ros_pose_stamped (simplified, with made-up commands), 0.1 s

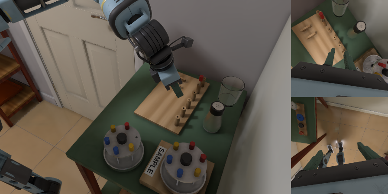R 359 -166 765, 0 0 -100, 0 -100 0, 110. L 608 270 997, 40 12 -91, 31 -95 0, 29. Base. Camera 564 -220 1474, -8 68 -73, 99 10 -1
right_pose: {position: {x: 0.3592, y: -0.1656, z: 0.7649}, orientation: {x: -1.000, y: 0.000, z: 0.000, w: 0.000}}
right_gripper: {position: 0.1100}
left_pose: {position: {x: 0.6083, y: 0.2702, z: 0.9975}, orientation: {x: -0.965, y: -0.153, z: -0.210, w: 0.031}}
left_gripper: {position: 0.0288}
base: {forward: 0.0000, left: 0.0000, turn_left: 0.000}

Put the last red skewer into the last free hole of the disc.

right_pose: {position: {x: 0.3594, y: -0.1657, z: 0.7651}, orientation: {x: -1.000, y: 0.000, z: 0.000, w: 0.000}}
left_pose: {position: {x: 0.6382, y: 0.3132, z: 0.9975}, orientation: {x: -0.955, y: -0.207, z: -0.208, w: 0.042}}
base: {forward: 0.0000, left: -0.0001, turn_left: 0.000}
